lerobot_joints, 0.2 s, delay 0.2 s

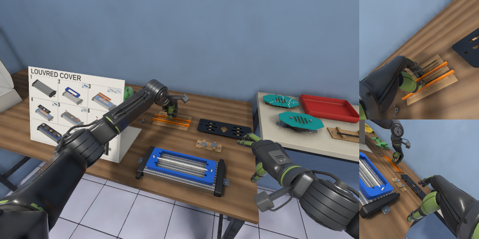R joints 50 53 -64 135 16 -57 58, 460 -87 107, 44 22 -87, 77 41 49, 96, tips 15 -10 124, 24 103 125, 6 104 125, -10 40 66, -21 39 60. L joints 63 27 -51 62 42 -66 26, 681 230 26, -1 -2 -100, -100 0 1, 12, tips 15 -33 124, 23 -60 125, 7 -61 126, -10 -40 66, -21 -39 59. Torso joints 328. Base. Camera 104 24 526, 73 22 -64, 28 -96 0
{"right_j1.pos": 50.1, "right_j2.pos": 52.6, "right_j3.pos": -64.1, "right_j4.pos": 134.6, "right_j5.pos": 15.6, "right_j6.pos": -57.3, "right_j7.pos": 58.1, "right_grip.pos": 100, "right_thumb_x.pos": 15.1, "right_thumb_y.pos": -10.1, "right_thumb_z.pos": 123.7, "right_index_x.pos": 24.1, "right_index_y.pos": 103.5, "right_index_z.pos": 125.1, "right_middle_x.pos": 6.0, "right_middle_y.pos": 103.6, "right_middle_z.pos": 125.3, "right_ring_x.pos": -10.1, "right_ring_y.pos": 40.1, "right_ring_z.pos": 66.1, "right_little_x.pos": -21.5, "right_little_y.pos": 39.2, "right_little_z.pos": 59.7, "left_j1.pos": 63.0, "left_j2.pos": 27.1, "left_j3.pos": -50.7, "left_j4.pos": 62.0, "left_j5.pos": 42.3, "left_j6.pos": -65.8, "left_j7.pos": 25.6, "left_grip.pos": 13, "left_thumb_x.pos": 14.7, "left_thumb_y.pos": -33.4, "left_thumb_z.pos": 124.1, "left_index_x.pos": 23.5, "left_index_y.pos": -60.3, "left_index_z.pos": 125.4, "left_middle_x.pos": 6.6, "left_middle_y.pos": -60.8, "left_middle_z.pos": 125.5, "left_ring_x.pos": -9.6, "left_ring_y.pos": -39.9, "left_ring_z.pos": 65.6, "left_little_x.pos": -21.4, "left_little_y.pos": -39.3, "left_little_z.pos": 59.1, "t1.pos": 328.2, "forward.pos": 0.0, "left.pos": 0.0, "turn_left.pos": 0.0}

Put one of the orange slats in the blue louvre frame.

{"right_j1.pos": 50.1, "right_j2.pos": 52.6, "right_j3.pos": -64.1, "right_j4.pos": 134.6, "right_j5.pos": 15.6, "right_j6.pos": -57.3, "right_j7.pos": 58.1, "right_grip.pos": 100, "right_thumb_x.pos": 15.2, "right_thumb_y.pos": -10.1, "right_thumb_z.pos": 123.9, "right_index_x.pos": 24.2, "right_index_y.pos": 103.5, "right_index_z.pos": 125.3, "right_middle_x.pos": 6.1, "right_middle_y.pos": 104.2, "right_middle_z.pos": 125.3, "right_ring_x.pos": -10.2, "right_ring_y.pos": 40.2, "right_ring_z.pos": 65.4, "right_little_x.pos": -21.2, "right_little_y.pos": 39.2, "right_little_z.pos": 59.7, "left_j1.pos": 63.0, "left_j2.pos": 27.1, "left_j3.pos": -50.7, "left_j4.pos": 62.1, "left_j5.pos": 42.3, "left_j6.pos": -65.8, "left_j7.pos": 25.6, "left_grip.pos": 0, "left_thumb_x.pos": 14.8, "left_thumb_y.pos": -40.8, "left_thumb_z.pos": 124.6, "left_index_x.pos": 23.5, "left_index_y.pos": -50.0, "left_index_z.pos": 125.9, "left_middle_x.pos": 6.7, "left_middle_y.pos": -58.6, "left_middle_z.pos": 125.1, "left_ring_x.pos": -9.6, "left_ring_y.pos": -39.8, "left_ring_z.pos": 65.6, "left_little_x.pos": -20.8, "left_little_y.pos": -39.4, "left_little_z.pos": 58.7, "t1.pos": 328.2, "forward.pos": 0.0, "left.pos": 0.1, "turn_left.pos": 0.0}
